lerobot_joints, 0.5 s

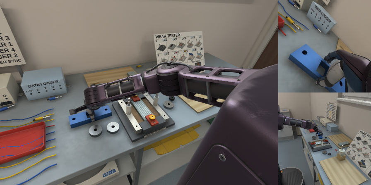R joints 70 -3 -104 61 38 -60 84, 570 113 19, 0 0 -100, 100 3 0, 48, tips 12 8 105, 20 69 105, 5 69 105, -8 36 47, -18 36 43. Torso joints 712. Base. Camera 82 148 514, 69 -39 -61, -44 -90 7
{"j1.pos": 70.3, "j2.pos": -3.1, "j3.pos": -103.9, "j4.pos": 60.8, "j5.pos": 38.4, "j6.pos": -60.0, "j7.pos": 84.1, "grip.pos": 60, "thumb_x.pos": 12.2, "thumb_y.pos": 8.3, "thumb_z.pos": 104.6, "index_x.pos": 19.9, "index_y.pos": 68.9, "index_z.pos": 105.3, "middle_x.pos": 5.2, "middle_y.pos": 69.0, "middle_z.pos": 105.2, "ring_x.pos": -8.5, "ring_y.pos": 35.6, "ring_z.pos": 46.7, "little_x.pos": -18.4, "little_y.pos": 35.6, "little_z.pos": 42.6, "t1.pos": 712.5, "forward.pos": 0.0, "left.pos": 0.0, "turn_left.pos": 0.0}

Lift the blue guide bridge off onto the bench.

{"j1.pos": 69.5, "j2.pos": -2.2, "j3.pos": -100.1, "j4.pos": 62.2, "j5.pos": 36.7, "j6.pos": -62.4, "j7.pos": 82.0, "grip.pos": 91, "thumb_x.pos": 12.2, "thumb_y.pos": -3.9, "thumb_z.pos": 104.0, "index_x.pos": 20.0, "index_y.pos": 81.9, "index_z.pos": 105.4, "middle_x.pos": 5.3, "middle_y.pos": 81.5, "middle_z.pos": 105.3, "ring_x.pos": -8.4, "ring_y.pos": 34.3, "ring_z.pos": 50.3, "little_x.pos": -17.9, "little_y.pos": 34.1, "little_z.pos": 46.1, "t1.pos": 711.5, "forward.pos": 0.0, "left.pos": 0.0, "turn_left.pos": 0.0}
